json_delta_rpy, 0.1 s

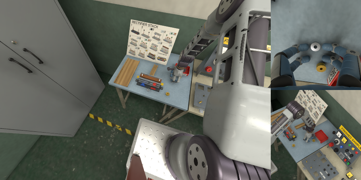R 758 41 817, 0 0 -100, 98 21 0, 31, tips 18 -24 131, 18 23 130, -18 24 130, -18 -23 130. Camera 187 210 1502, 46 15 -88, 31 -95 0

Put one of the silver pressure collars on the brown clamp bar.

{"arm": {"grip": 0.24, "thumb": {"thumb_x": 0.0, "thumb_y": 2.2, "thumb_z": -0.5}, "index": {"index_x": 0.0, "index_y": -1.7, "index_z": -0.1}, "middle": {"middle_x": 0.0, "middle_y": -1.4, "middle_z": 0.7}, "ring": {"ring_x": 0.0, "ring_y": 1.2, "ring_z": -0.2}}}
